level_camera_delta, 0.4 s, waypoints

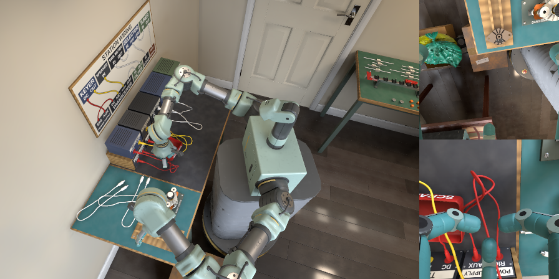R -158 1068 596, 1 100 1, -80 1 -60, 23, tips 0 -19 133, 17 10 133, -17 10 133. L -120 880 219, 0 100 0, -6 0 100, 142, tips 0 82 147, 71 -41 147, -71 -41 147. Base. Camera 1190, 4 83 56, 100 -5 0

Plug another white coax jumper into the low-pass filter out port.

R421518439500580502501t500500500i501500500m500500500 L500500500 B500500500
